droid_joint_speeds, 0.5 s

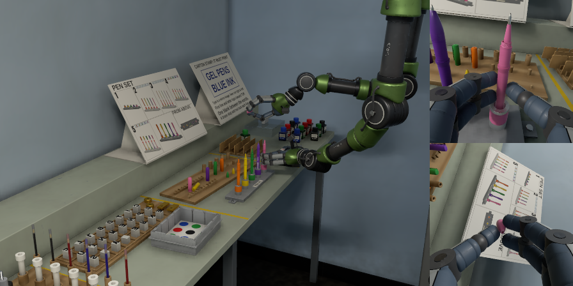R joints -17 -3 100 7 -56 -28, 600 2 1095, 79 59 -16, 1 26 97, 2, tips 0 -10 145, 12 10 147, -12 7 146. L joints -30 -4 58 -22 31 114, 530 19 925, 98 -1 -17, -1 -100 0, 7, tips 0 13 146, 12 -12 147, -12 -11 147. Torso joints 831. Base. Camera -95 1711 1545, 42 -85 -30, -90 -44 0

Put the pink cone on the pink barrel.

[-0.03, 0.07, 0.27, -0.21, -0.15, -2.03, 1.00, 0.000, 0.000, 0.000, 0.000, 0.000, 0.000, 0.000, 0.000, 0.000, 0.00, 0.00, 0.00, 0.00, 0.00, 0.00, 1.00, 0.000, 0.000, 0.000, 0.000, 0.000, 0.000, 0.000, 0.000, 0.000, 0.000, 0.000, 0.000, 0.000]
